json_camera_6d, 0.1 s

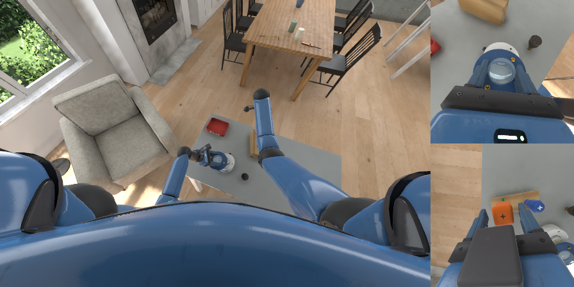R 298 -121 873, 34 48 81, -11 88 -47, 68. L 11 95 870, 75 20 63, 16 87 -46, 57. Base. Camera 932, 0 -47 -88
{"right": {"position": [0.298, -0.121, 0.873], "rotation": [0.934, -0.069, -0.350, -0.111, 0.876, -0.470], "gripper": 0.068}, "left": {"position": [0.011, 0.095, 0.870], "rotation": [0.642, -0.450, -0.621, 0.161, 0.871, -0.464], "gripper": 0.057}, "base": [0.000, 0.000, 0.000]}

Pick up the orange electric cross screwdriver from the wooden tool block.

{"right": {"position": [0.300, -0.104, 0.903], "rotation": [0.934, -0.069, -0.350, -0.111, 0.877, -0.468], "gripper": 0.068}, "left": {"position": [0.047, 0.090, 0.874], "rotation": [0.640, -0.456, -0.618, 0.170, 0.869, -0.465], "gripper": 0.047}, "base": [0.000, 0.000, 0.000]}
